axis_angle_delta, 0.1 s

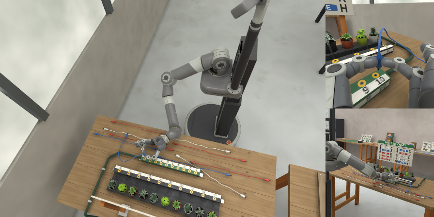R 476 642 104, 67 73 -9, 74 -68 1, 5, tips 0 -16 158, 30 95 176, 0 12 160, -30 95 177. Base. Camera 109 1033 1547, 19 -47 -86, -97 -23 -9

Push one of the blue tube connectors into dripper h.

position: -0.1 0.5 -2.0; rotation: 0.53 -0.33 0.78 2.2; gripper: 0.0; thumb: 0.0 1.6 -1.0; index: 0.0 0.0 0.0; middle: 0.0 -2.5 -1.8; ring: 0.0 0.1 -0.1
base: 0.0 0.0 0.0
